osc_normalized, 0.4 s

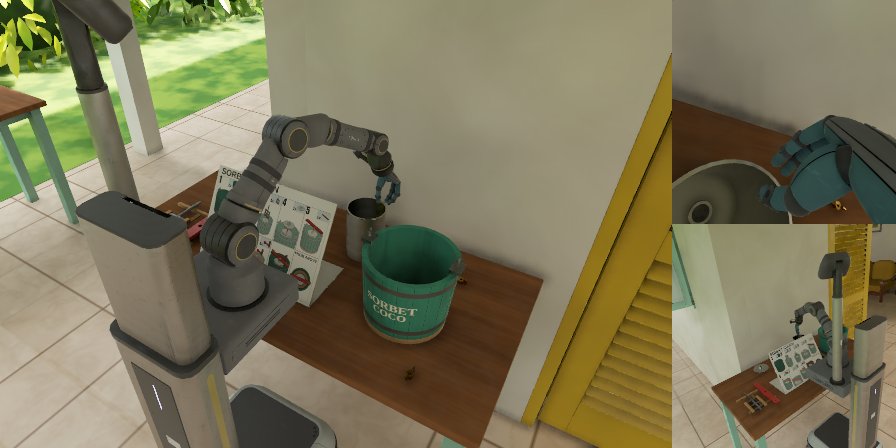R 585 -128 902, -22 13 -97, 83 -50 -26, 21, tips 13 23 104, 18 56 105, 3 56 105. Base. Camera -540 -642 1700, 69 42 -59, 52 -85 1

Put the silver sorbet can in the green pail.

[0.000, -0.002, -0.126, 0.000, 0.000, 0.000, 0.80, 0.001, 0.026, 0.000, 0.000, -0.047, 0.001, 0.000, -0.047, 0.001, 0.000, 0.000, 0.000]
